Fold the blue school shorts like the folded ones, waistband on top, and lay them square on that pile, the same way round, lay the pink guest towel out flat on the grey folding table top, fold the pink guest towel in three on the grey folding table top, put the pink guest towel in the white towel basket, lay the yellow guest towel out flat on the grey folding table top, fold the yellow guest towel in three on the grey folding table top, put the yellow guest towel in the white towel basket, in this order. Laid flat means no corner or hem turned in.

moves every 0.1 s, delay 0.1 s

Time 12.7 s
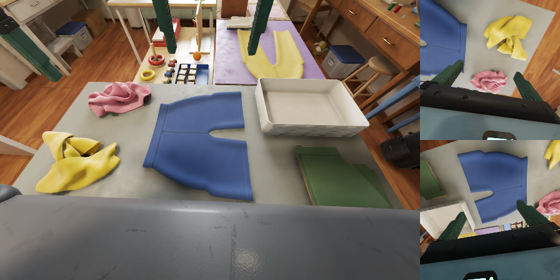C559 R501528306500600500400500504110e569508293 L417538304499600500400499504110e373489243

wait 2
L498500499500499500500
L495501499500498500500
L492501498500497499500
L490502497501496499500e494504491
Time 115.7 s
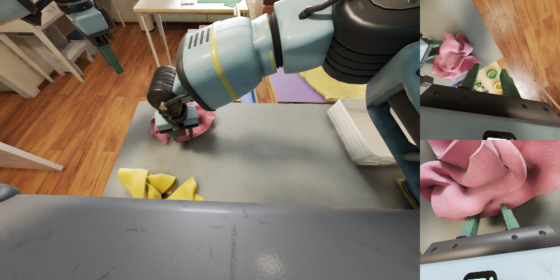C559 R476604314497599511597501524045e546514293 L433558344500600500431500572045e387522285

hold
R500503500
hold
R501503500
hold
hold
R500503500
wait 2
R501503500500500499490
R501504500500500499490
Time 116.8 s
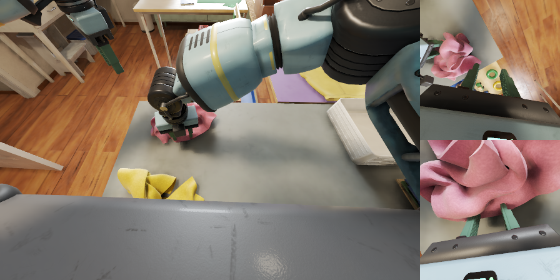C559 R476604315496599511597501524045e546515294 L433558344500600500431500572045e387522285

R501503500500500499490
R501503500499500499490
R501504500499500499490
R501503501500500499490
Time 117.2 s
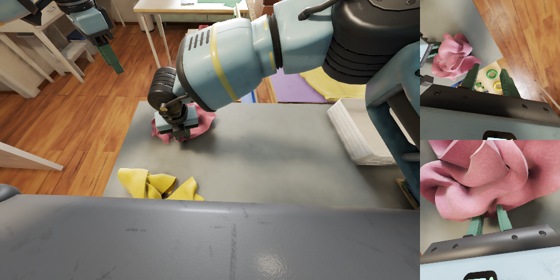C559 R476604314496599511597501524025e546515294 L433558344500600500431500572045e387522285

R501503501500500499490
R502504500500500499492
R502504500500500499492
hold
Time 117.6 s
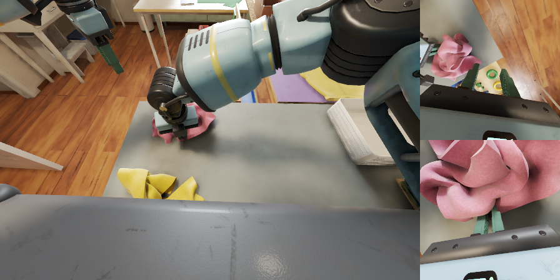C559 R476604315496599511597501525007e546515294 L433558344500600500431500572045e387522285

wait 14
R501504501
hold
hold
R501503500
hold
hold
R501504500
hold
hold
hold
hold
R501503500
hold
hold
hold
hold
R501504501
hold
R501503500
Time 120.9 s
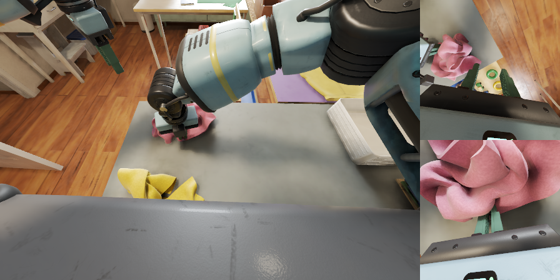C559 R476604315497599511597501525006e545515294 L433558344500600500431500572045e387523285

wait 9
R501504500
hold
hold
hold
R501503500
hold
hold
hold
hold
hold
hold
hold
R502493494499501499500
R504485488
R505479486499497499500
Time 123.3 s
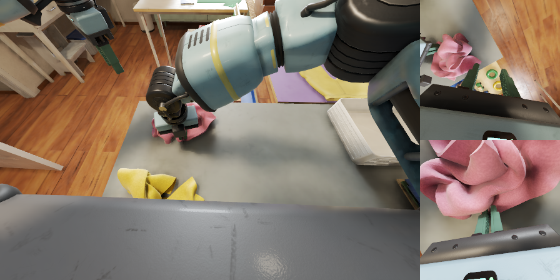C559 R477602313497599510597500524006e546514293 L433558344500600500431500572045e387522285

R506477485498493499495
R508478486497490499500
R509479487498487499500
R510481489498486499500
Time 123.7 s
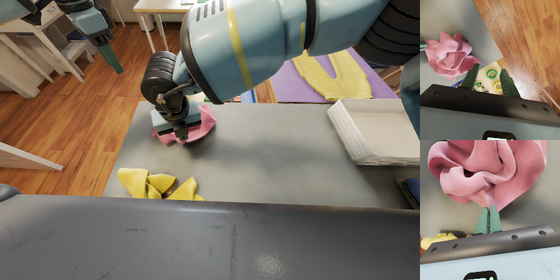C559 R480593307497600508594500535004e550507292 L433558344500600500431500572045e387522285

R511484490498487499500
R511488492498488499500
R511491495498489499500
R506495498
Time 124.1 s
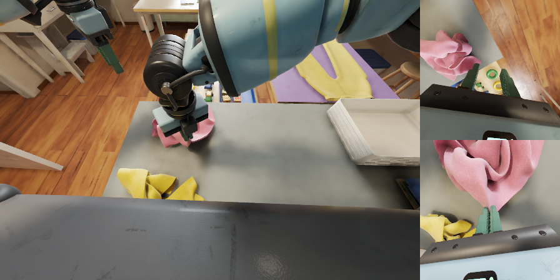C559 R485586303498600505585500552004e557504291 L433558344500600500431500572045e387522285

hold
R500500499500499500500
hold
R500500500
